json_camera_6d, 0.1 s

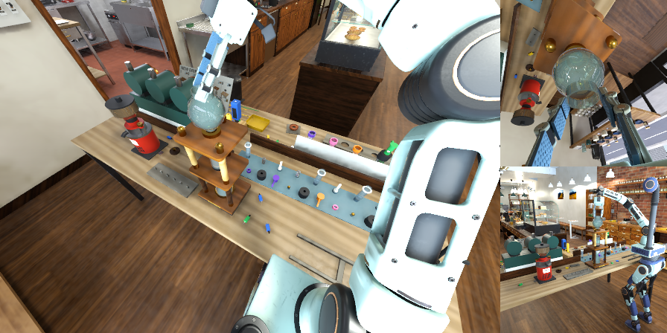R -117 -196 404, -53 63 57, 27 76 -59, 55. Base. Head 30 52. Camera 713, 0 -62 -79
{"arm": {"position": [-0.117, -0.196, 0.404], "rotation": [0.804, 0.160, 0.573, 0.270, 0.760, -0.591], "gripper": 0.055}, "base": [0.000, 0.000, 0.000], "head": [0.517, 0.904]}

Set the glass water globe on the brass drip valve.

{"arm": {"position": [-0.117, -0.193, 0.407], "rotation": [0.804, 0.160, 0.573, 0.270, 0.760, -0.591], "gripper": 0.044}, "base": [0.000, 0.000, 0.000], "head": [0.515, 0.904]}
